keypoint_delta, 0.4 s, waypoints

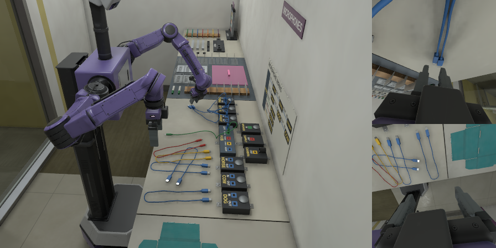R -109 620 891, 0 100 0, -6 0 -100, 94. L 49 895 1660, -25 86 43, -87 -1 -49, 26. Base. Camera 951, 0 54 84, 100 0 0

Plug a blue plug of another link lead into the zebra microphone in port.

R500500499 L498526502508507494509506492 B500500500
